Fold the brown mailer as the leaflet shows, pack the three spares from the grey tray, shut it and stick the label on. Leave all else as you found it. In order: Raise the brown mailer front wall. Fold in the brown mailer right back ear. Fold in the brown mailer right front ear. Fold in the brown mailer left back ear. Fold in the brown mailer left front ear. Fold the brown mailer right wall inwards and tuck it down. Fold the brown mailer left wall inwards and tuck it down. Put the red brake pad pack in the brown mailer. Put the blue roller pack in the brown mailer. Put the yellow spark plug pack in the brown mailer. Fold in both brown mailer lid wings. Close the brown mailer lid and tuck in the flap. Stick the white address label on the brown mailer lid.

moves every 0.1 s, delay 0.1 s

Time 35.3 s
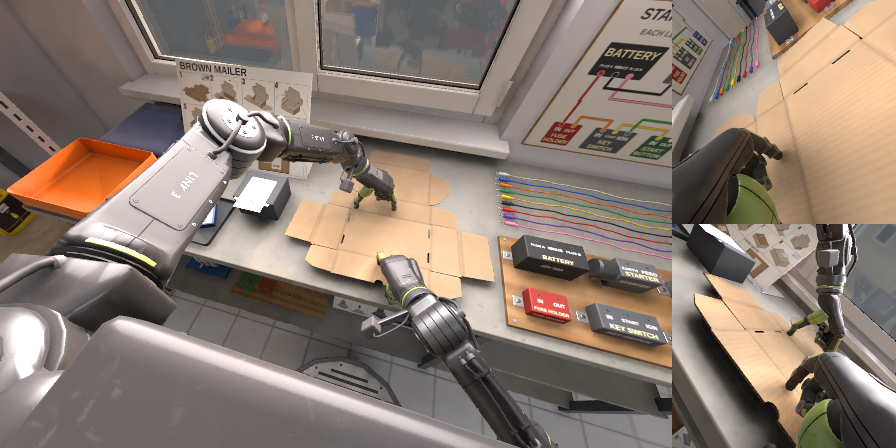C555 R529644312495595530486469594041t515509617i515587620m506544574r490540566l478539559e579627216 L530648367501600500401501510067t516511622i516401625m506456574r490460566l478461560e460560329 E516554

R504500512500505500500 L490491489500502501500e481489503
R503499510500504500500 L481480482500505501500i501507502e469477504
R501499505 L473484476500507500500t499502501i501499500
L470500473500507500500t497503501i500491498
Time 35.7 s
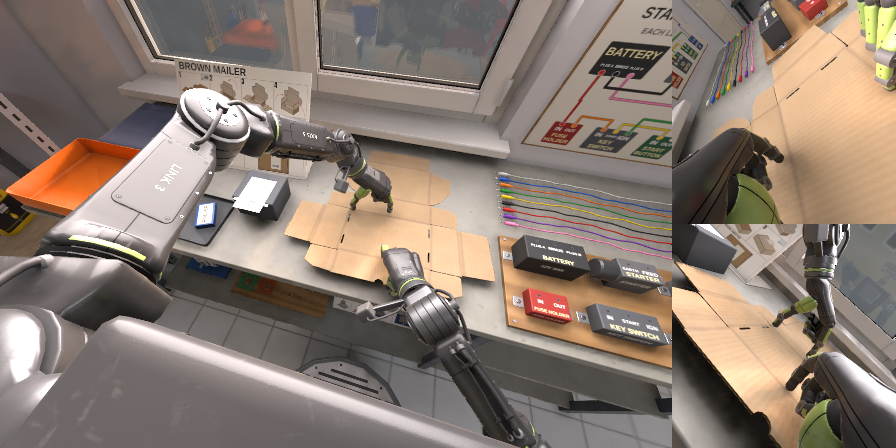C555 R531644316498595530493470595041t515508617i515586619m506544574r490540566l478539559e574628218 L525644363500600500401500514063t518509622i515406626m506456574r490460566l478461560e452555330 E516554

L481515483500504500500i500489497
L495521494i499491498
L501514499
Li500497499
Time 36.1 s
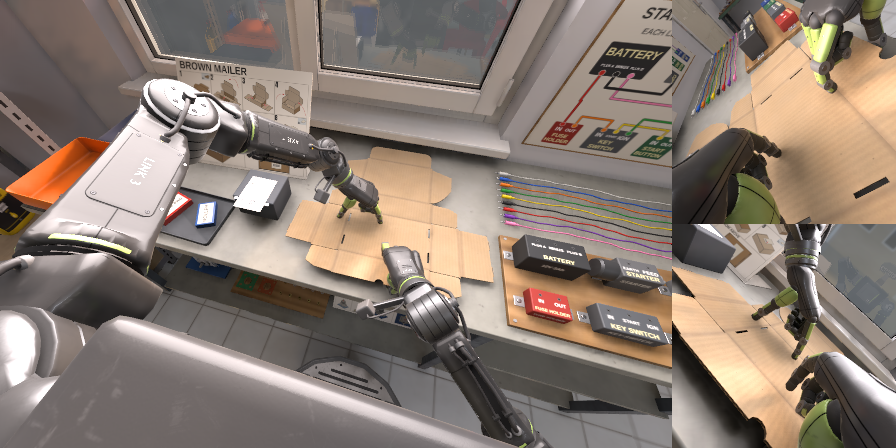C555 R531644317498595531493469595042t515508617i515586619m506544574r490540566l478539559e575628219 L518647356500600500402500521072t516514623i515397624m506456574r490460566l478461560e445555330 E516554

Lt499498501i500497499
R500499500 Lt498497501
Li500497499
Rt499499500 L499508499500501500500i500497499
Lt498497501i500496499
hold
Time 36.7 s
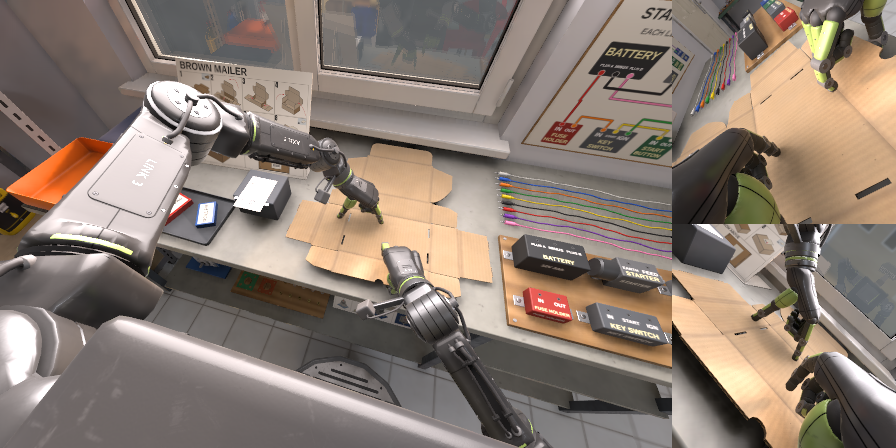C555 R531644317498595531493469595041t515508617i515586619m506544574r490540566l478539559e575628219 L518647357500600500402500521073t516514623i515396624m506456574r490460566l478461560e445555331 E516554

hold
R502494503500502500500 Lt497496501
R504488506501504500500 Li501496498
R504484508501506500500
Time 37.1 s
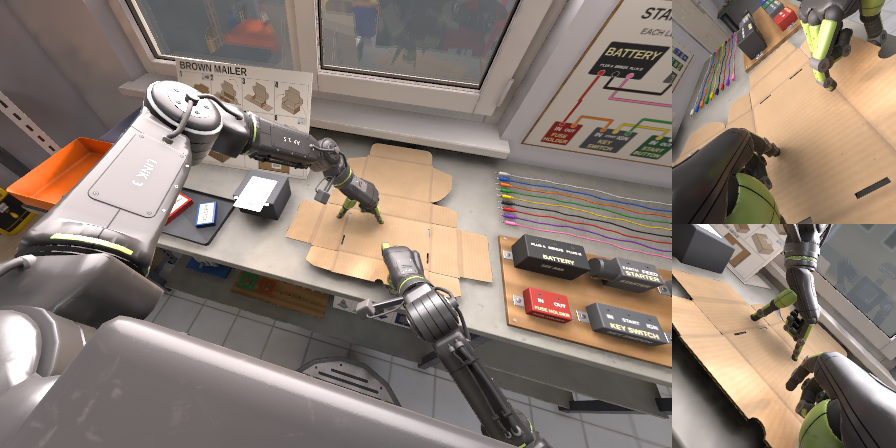C555 R531643317498595531494469595043t515507617i515586619m506544574r490540566l478539559e574628220 L518647357500600500402500521073t516514623i515395624m506456574r490460566l478461560e445555331 E516554

R504483508501507500500 Lt497495501
R504483510501508500500t499503500
R505483513501508500500 Lt496494502
R505485515500508500500t500504500e494498521 Li502494498
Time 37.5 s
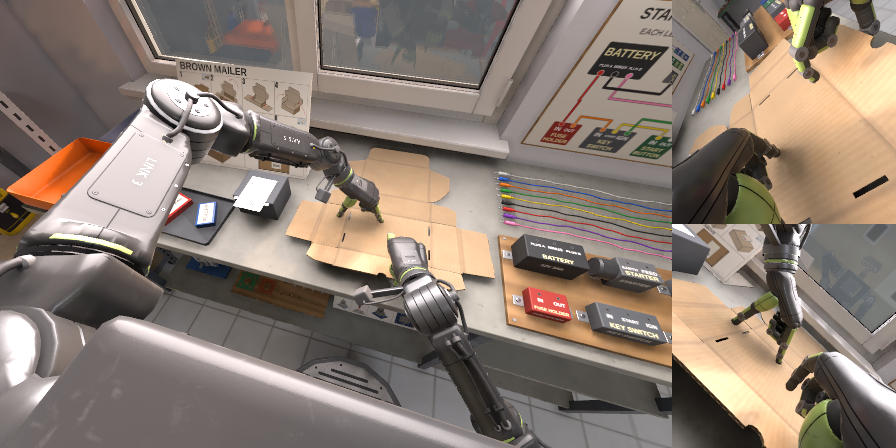C554 R533637320501594533504467594044t515506617i515586619m506544574r490540566l478539559e570629223 L518647357499600501402499520073t516514622i514396624m506456574r490460566l478461560e445554331 E516554

R506488517498509500500t500504500e501495527 Lt496493502i503494498
R507490519497509500500e503494532
R507493520496509500500t501505499e503493533
R507495520496509500500e504492532 Li504496499
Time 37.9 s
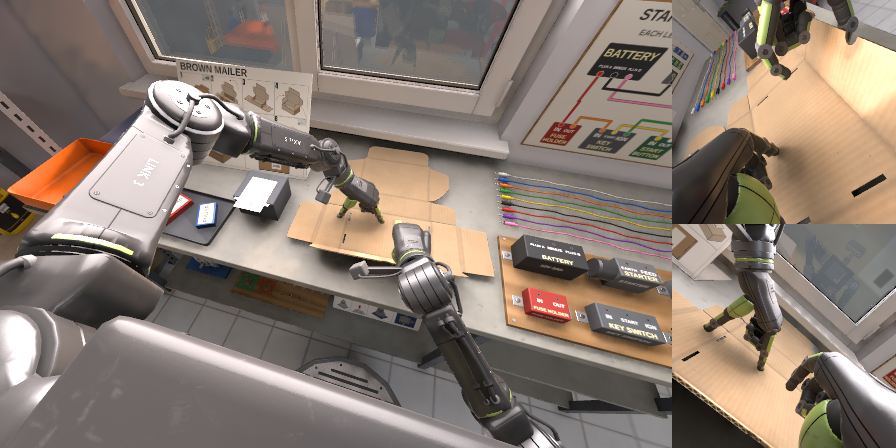C554 R536633326505595531516469594044t514506618i515586619m506544574r490540566l478539559e569628233 L518647357499600501402499520073t515513623i514394623m506456574r490460566l478461560e445555331 E516554

R507497520496508501500t502505499e505490531 Lt496494502
R507501520495506501500t502505499e507490528
R506502520495505501500e508488526 Li503500500
R505504518495503502500e510487523 Lt499494502i503502501
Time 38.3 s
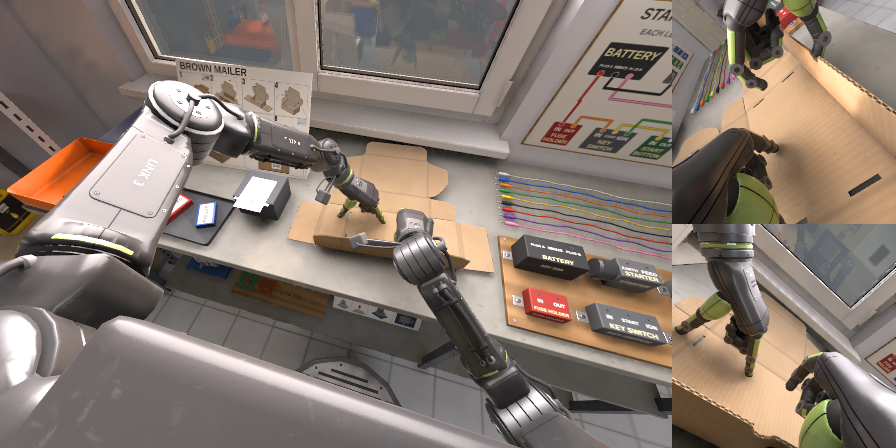C555 R540632334507597523527476593042t513508618i515586619m506544574r490540566l478539559e572624245 L518648357499600501402499520075t513512623i515389622m506456574r490460566l478461560e445555331 E516554

R504507515495501502500t503503499e511488519 Lt502494502i502504502
R504509513496501501500t503502499e506492514 Lt503494502i501504502
R504510511496501501500t503500499e501495509 Lt504494502i501505502
R502509508497500501500 Li500506502
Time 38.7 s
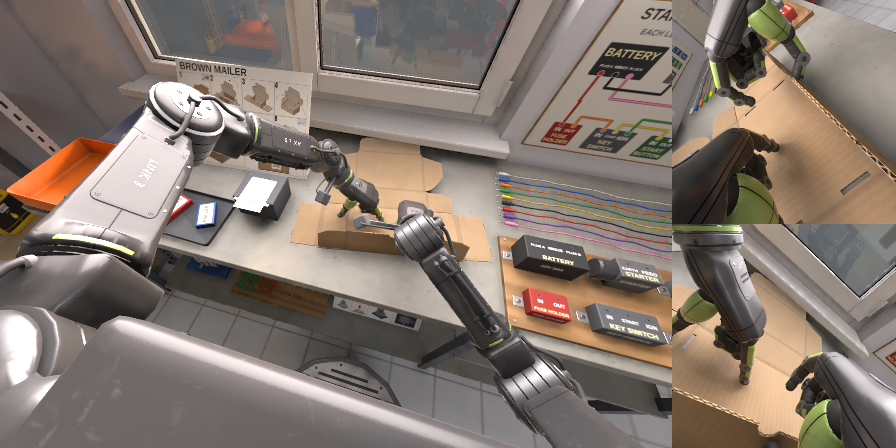C555 R542635340505599516530483594039t515511617i515586619m506544574r490540566l478539559e576620253 L518648357499600501402499521075t511512623i517390622m506456574r490460566l478461560e445555331 E516554

R502507505498500500500t501499500 Lt505494502i500506502
R501506502t501498501 Lt506493502i500507502
R501503500 Li500507503
R499498495502500500500t500498501 Lt507492503i500508503
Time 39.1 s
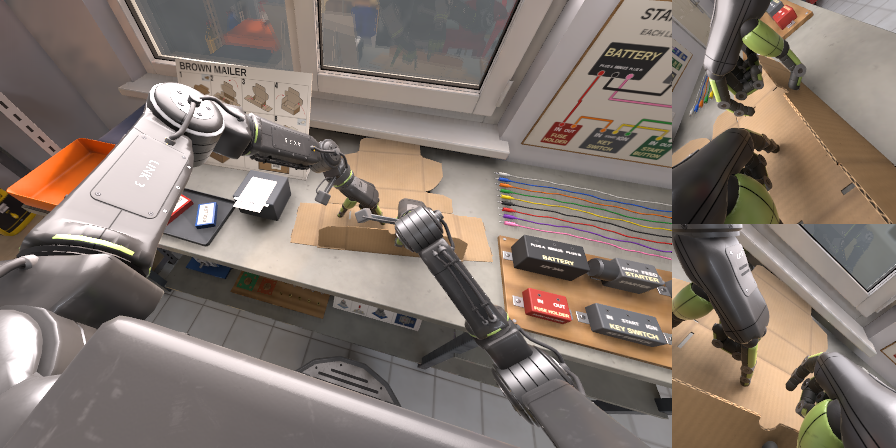C555 R542637343504599513530487594040t516510616i515586619m506544574r490540566l478539559e575619255 L518648357499600501402499521075t511513622i516391622m506456574r490460566l478461560e445555330 E516554

R498492490504500499500 Lt507492503i500509503
R496489483506500498500t500499501 Lt508492503i500509503
R494488479507500498500 Lt508492503i500510503
R492490476507496498500t500501500e503508480 Li500510503
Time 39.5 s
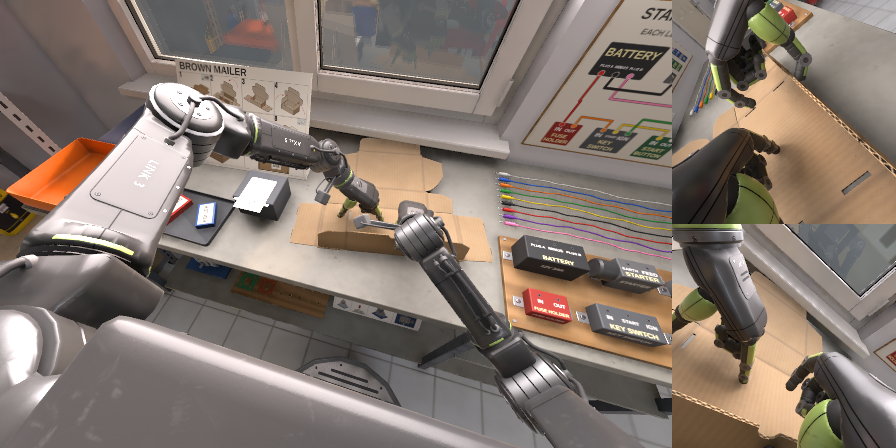C555 R541634338506598518530481594043t516507617i515586619m506544574r490540566l478539559e576620252 L518648357500600501402499522074t513513622i516393623m506456574r490460566l478461560e445555330 E516554

R490493474507492498500e507508476 Lt509491503i500511503
R489493472507488498500 Li500511503
R490490473507486499500t499503496i500495492 Lt509491503i499511503
R502480487503488499500t500510491i501491492 Lt509491503i499512503
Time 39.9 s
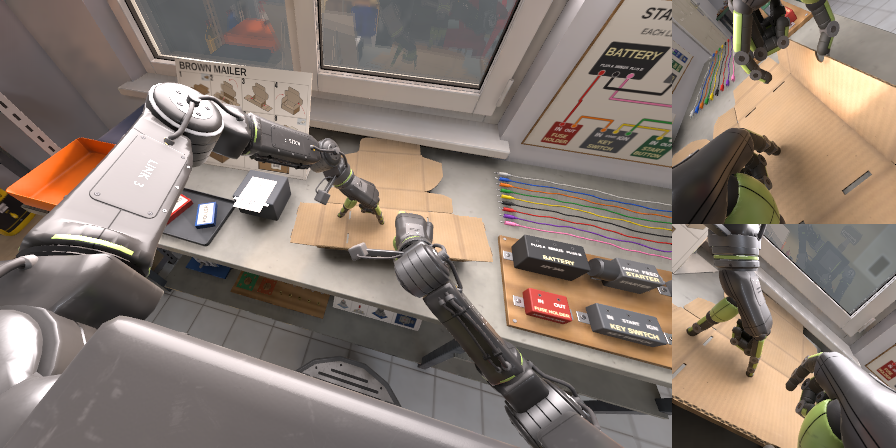C555 R537630328506595529519470594042t516508617i515586619m506544574r490540566l478539559e579623242 L518648357500600501402500522073t514513623i516395624m506456574r490460566l478461560e445555330 E516554

R514473504498490499500t500509499i501492500m500500499r500500499l500500499
R526481516495488499500t500501497i500499497m500499500r501500500l501500500 Lt509491503i500512503
R533494520494485499500t500501495i500499495m500499500r501500500 Lt509491503i500512503
R537501521493484500500i500501493m500500501r500500501 Lt509491503i500512503
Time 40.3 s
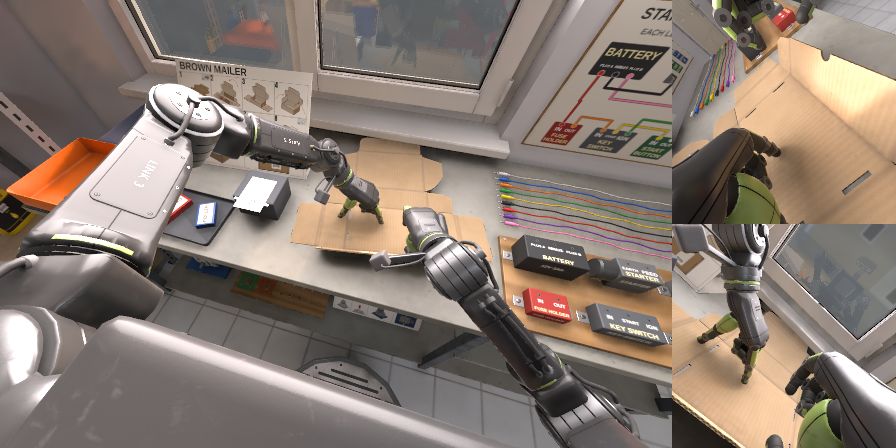C555 R542622328502595530501470595029t516516613i516577614m506543574r490540566l478539559e590618243 L518648357500600501403500522071t514513623i515396624m506456574r490460566l478461560e445556330 E516554

R537502521493483500500i501498497m500501500e536469505
R536502522494483500500t500502499i500499499r499500500e531469507
R535502522494484500500t501510498i501490497m500500498r500500498l500500499
R535504523494484499500t501501499i500499500m500499500r500500499l500500501
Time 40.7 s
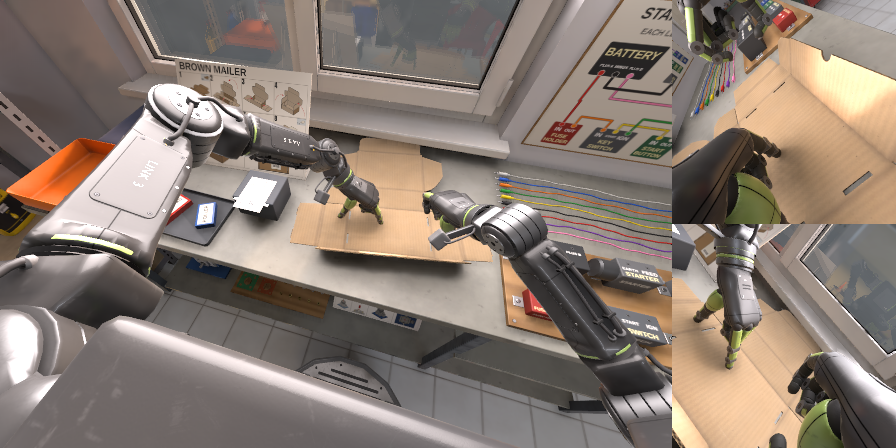C555 R557623337497598520476480595028t515517607i516576607m506544574r490540566l479539559e605605245 L518648357500600501403500522071t515513623i515397625m506456574r490460566l478461560e444556330 E516554

R534506524496483500500t501499500m500500501
R533510527498483501500m500500501r500500501l500500501
R532515529500484502500
R528521531502485502500 Lt508490503
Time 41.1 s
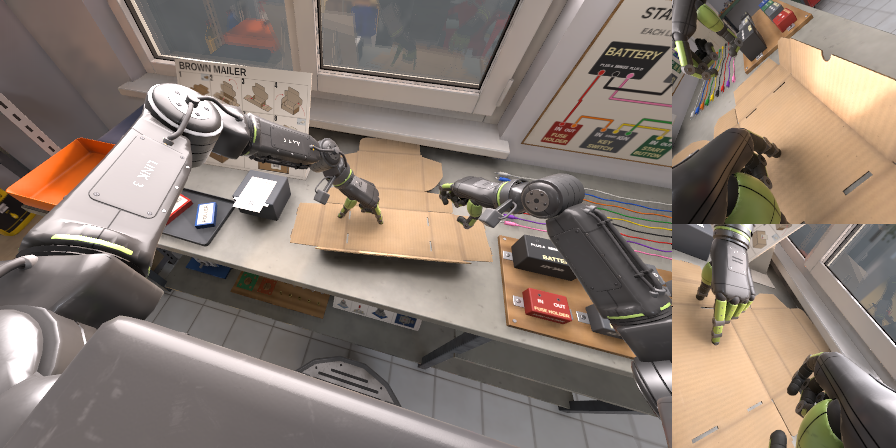C555 R573627347494599512453486587025t516519606i516575607m506543575r490540566l479539560e609596251 L518648357500600501403500522071t515513623i515397625m506456574r490460566l478461560e444556330 E516554

R524525530504486502500
R518531524504489502500
R512535517504493502500
R506533508502496501500
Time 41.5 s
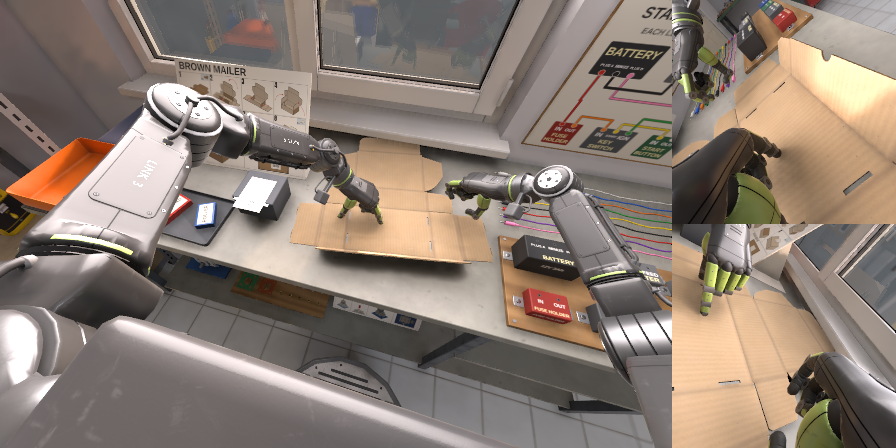C555 R584638360487598514437481575026t517519607i516575607m506543575r490540566l479539560e602594263 L518648357500600501403500522071t516512623i515397625m506456574r490460566l478461560e444555330 E516554

R501527501 Lt507490503
R500515499
R500505499
R500505499500500499500 Li501511502
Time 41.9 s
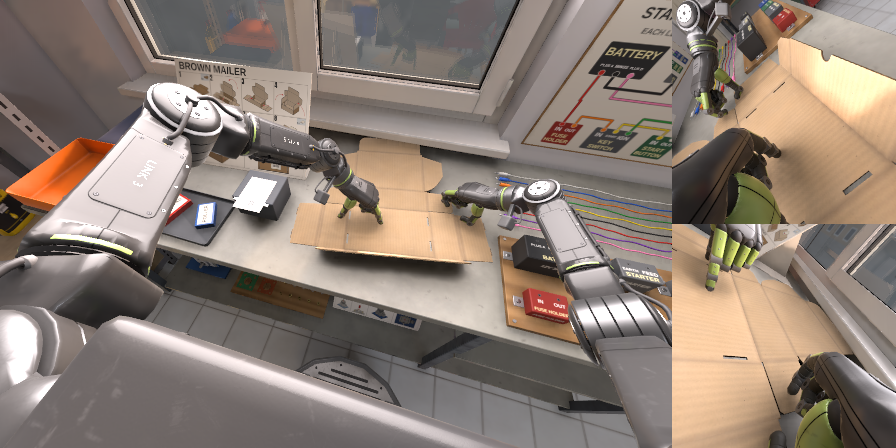C555 R586648363485598515435479573025t517519606i516575607m506543575r490540566l479539560e596595269 L518648357500600501403500522070t515512623i515398625m506456574r490460566l478461560e445555330 E516554

hold
Rt499499500 Lt507491502
hold
Rt498499501 Lt507491502
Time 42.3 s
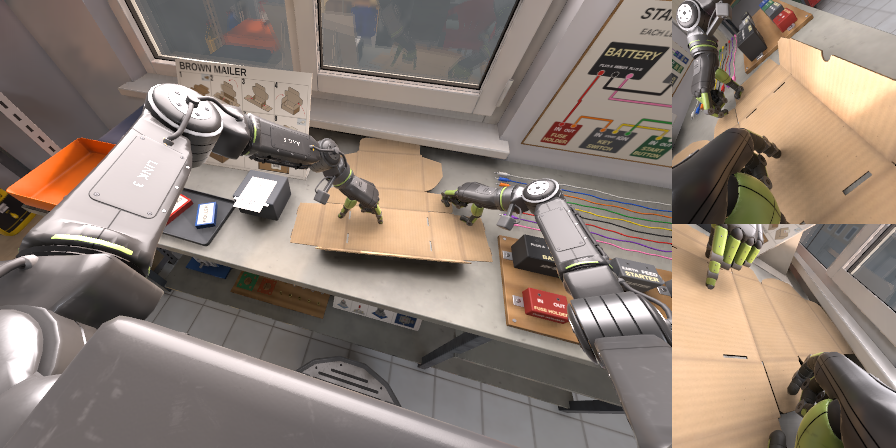C555 R586648363486598515434480573025t517519606i516575607m506543575r490540566l479539560e596595269 L518648357501600501402500522070t516512623i515398625m506456574r490460566l478461560e445556331 E516554

Rt499499501
hold
Rt498499501 Lt506492503
hold
hold
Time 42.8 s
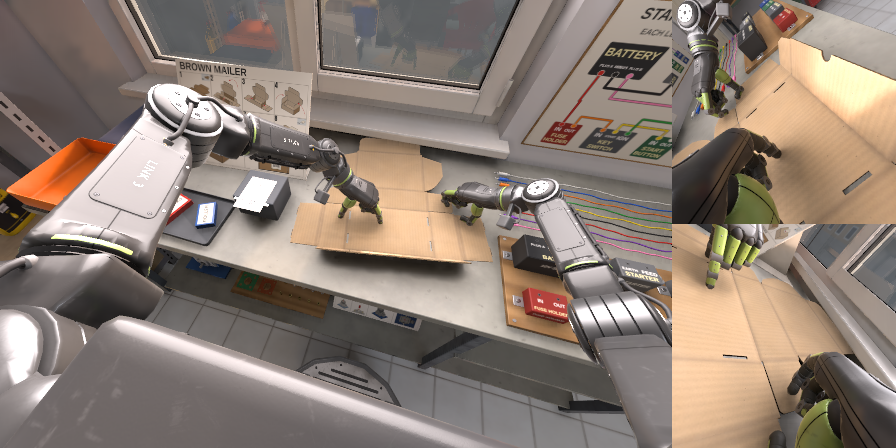C555 R586648363486598515434480573026t517519606i516575607m506543575r490540566l479539560e596595269 L518648357501600501402501522069t516512623i515399625m506456574r490460566l478461560e445556331 E516554

Rt497499501 Li501510502
Lt505492502
hold
R500505498 Lt505493502
hold
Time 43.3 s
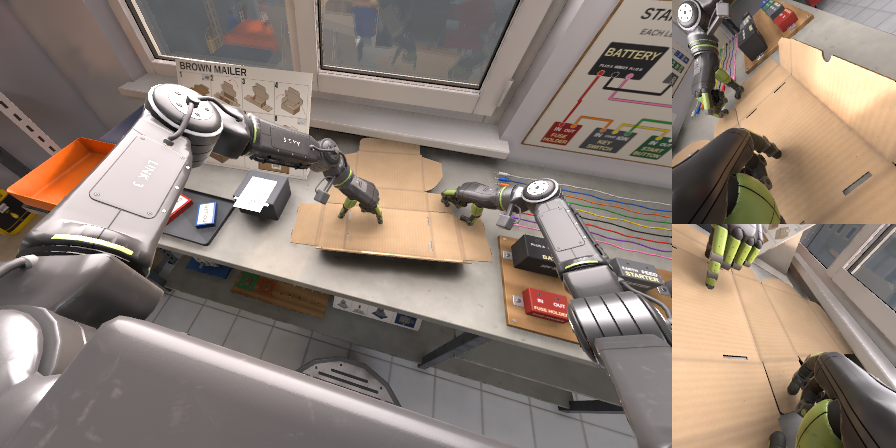C555 R586648363486598515434480573026t517518606i516575607m506543575r490540566l479539560e596595269 L518648357501600501402501522069t516512623i515399625m506456574r490460566l478461560e445556331 E516554

Li502510502
Lt505493502
Rt497500501
Lt504493502
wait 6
Lt503493502
hold
hold
hold
Rt498499501
Rt498499502 Lt503494501
hold
hold
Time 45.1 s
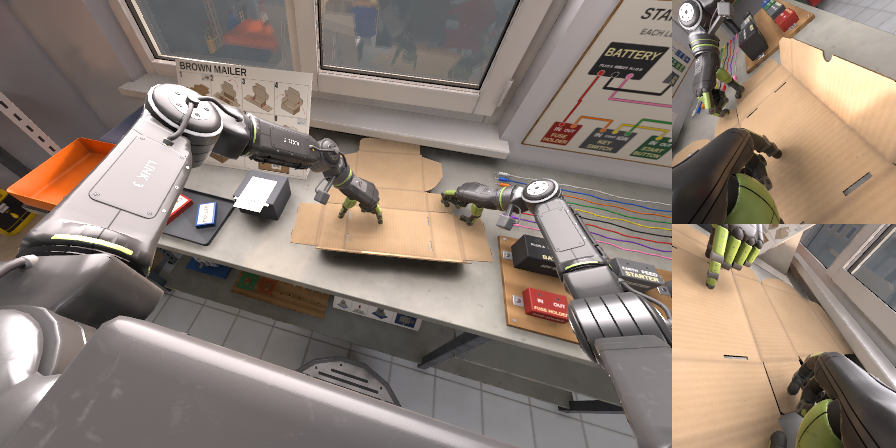C555 R586648363487598515435480573026t516519606i516575607m506543575r490540566l479539560e596595269 L518648357501600500402501521070t515512623i516399625m506456574r490460566l478461560e445556331 E516554

Lt503495501i501510503
Rt498498502 Lt503496501
hold
Li501510502
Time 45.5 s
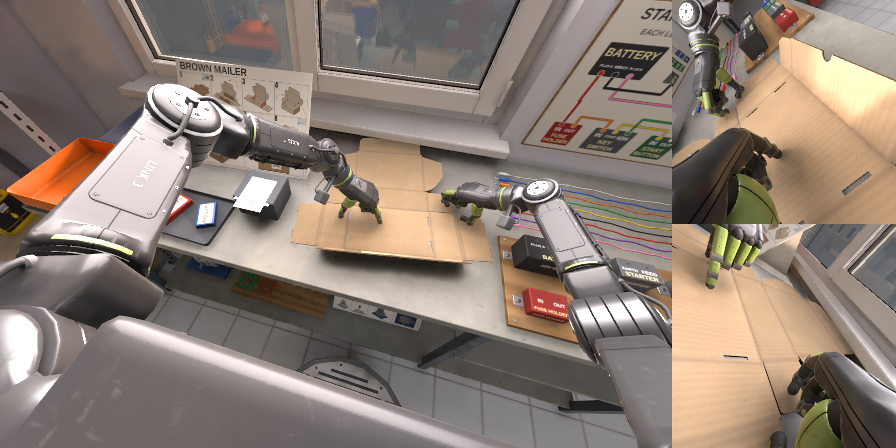C555 R586648363487598515435480573026t516518607i516575607m506543575r490540566l479539560e596595269 L518648357501600500402501521069t515512623i515399625m506456574r490460566l478461560e445556331 E516554

hold
Li501509502
hold
hold
hold
hold
hold
Rt498499501
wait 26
Lt502496500
hold
hold
Lt504496501
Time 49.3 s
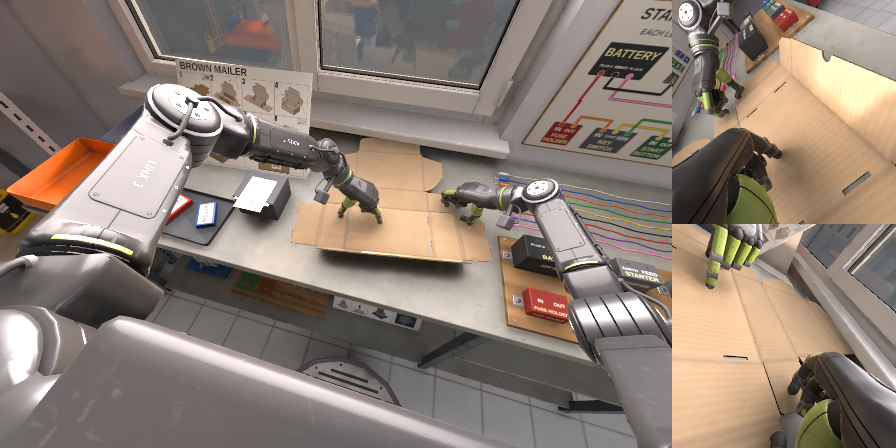C555 R586648363487598515434480573026t516518606i516575607m506543575r490540566l479539560e596595269 L518648357501600500402501521069t515512622i515399625m506456574r490460566l478461560e445556331 E516554

Rt499500501 Lt503496501
hold
Lt503496501
Rt499499502
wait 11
R501495502501505501500t497493505i499506504
R502486505502510501500t493484514i499508510
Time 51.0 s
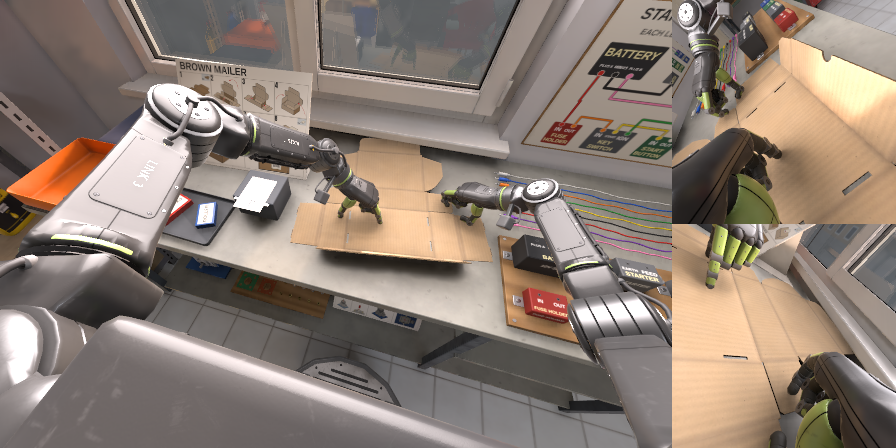C555 R586648363487598515435480573026t516518607i516575607m506543575r490540566l479539560e596595269 L518648357501600500402501521069t515512622i515399625m506456574r490460566l478461560e445556331 E516554

R503485507503514502500t496487511
R502490507504516502500t500495505i500505506
R502494507504516501500
R502494508504516501500t502503498
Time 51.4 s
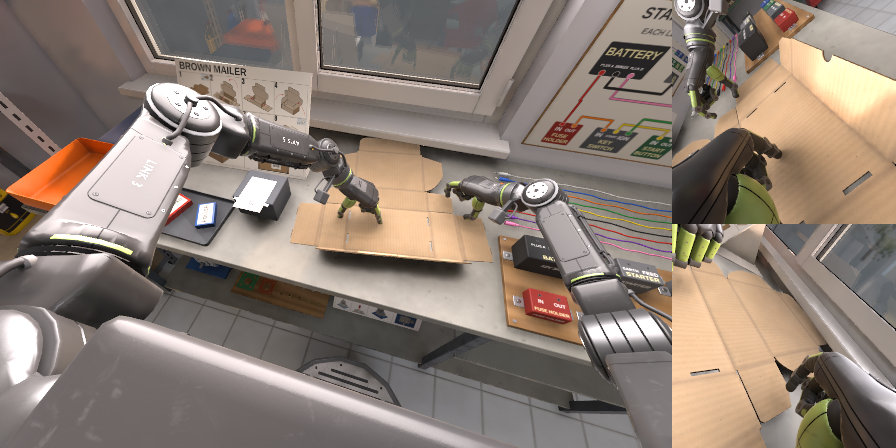C555 R587643367488597523453475584043t513506619i515584618m506543575r490540566l479539560e599597264 L518648357501600500402501521069t516512622i516399625m506456574r490460566l478461560e444555330 E516554

R502494509503516501500t502502499
R502495509503516501500
R502495509504516501500
R501497508504515501500
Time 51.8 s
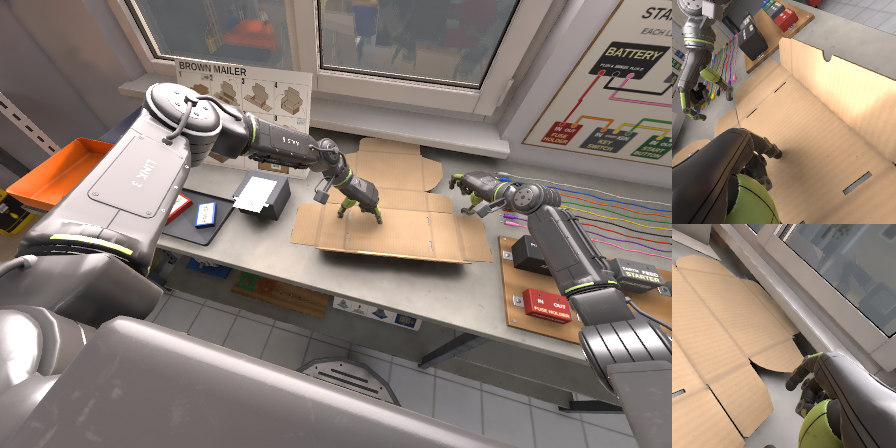C555 R589641371493595530475469592041t515508617i515585618m506543575r490540566l479539560e600600261 L518648357501600500402501521069t516512622i516399625m506456574r490460566l478461560e444555330 E516554

R499505505502511501500
R498513501501506501500
R497511497
R495503495
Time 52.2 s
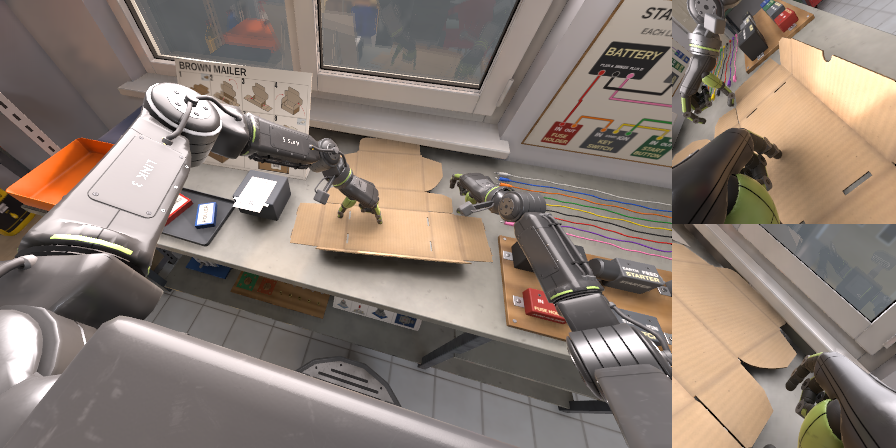C555 R589644373496594534488466593041t515509617i515585618m506543575r490540566l479539560e597603260 L518648357501600500402501521069t516512622i516399625m506456574r490460566l478461560e444555330 E516554

R495501492 L498508496
R495501488500501500500t501498500 L497508494499502501500
R497501484 L496508492499504501500
R497501480500500500500t501496500 L495507489499505501500t503497500
